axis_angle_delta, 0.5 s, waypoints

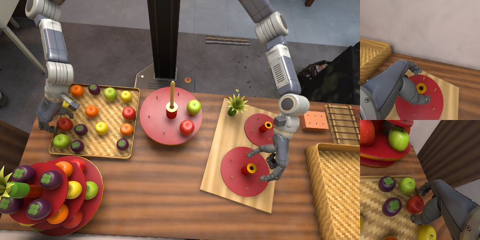R 567 -343 57, 0 0 -100, 71 -70 0, 63, tips 15 7 124, 23 86 126, 6 85 125, -10 40 66, -21 39 60. L 695 397 122, 33 -55 -77, -86 -51 0, 70, tips 15 -4 125, 24 -89 126, 7 -89 125, -10 -41 66, -22 -39 60. Base. Camera 820 94 809, -37 3 -93, -6 100 6

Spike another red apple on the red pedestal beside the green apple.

right position: -0.1 0.0 -1.5; rotation: -0.22 0.98 -0.01 0.1; gripper: 3.5; thumb: 0.0 1.6 -0.1; index: 0.0 -1.1 -0.1; middle: 0.0 -1.1 0.0; ring: 0.0 0.0 -0.1; little: 0.0 0.0 -0.2
left position: 0.0 0.0 0.0; gripper: 6.9; thumb: 0.0 0.1 0.0; index: 0.0 0.0 0.0; middle: 0.0 0.0 0.0; ring: 0.0 0.0 0.0; little: 0.0 0.0 0.0
